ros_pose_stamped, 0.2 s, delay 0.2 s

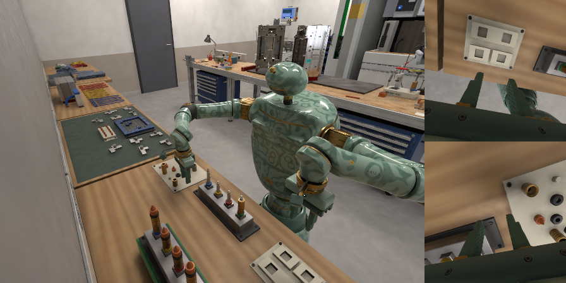R 521 -163 85, 0 1 -100, -8 -100 -1, 38. L 424 339 209, 0 -1 -100, 1 -100 1, 40. Base. Camera 865 565 700, -49 -73 -48, -82 57 -2
right_pose: {position: {x: 0.5209, y: -0.1627, z: 0.0846}, orientation: {x: -0.999, y: 0.040, z: -0.001, w: 0.003}}
right_gripper: {position: 0.0377}
left_pose: {position: {x: 0.4236, y: 0.3391, z: 0.2088}, orientation: {x: 1.000, y: 0.004, z: -0.001, w: 0.005}}
left_gripper: {position: 0.0403}
base: {forward: 0.0000, left: 0.0000, turn_left: 0.000}

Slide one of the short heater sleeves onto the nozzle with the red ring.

right_pose: {position: {x: 0.5405, y: -0.2353, z: 0.0605}, orientation: {x: -0.999, y: 0.040, z: -0.002, w: 0.001}}
left_pose: {position: {x: 0.4238, y: 0.3392, z: 0.2086}, orientation: {x: 1.000, y: 0.004, z: -0.001, w: 0.005}}
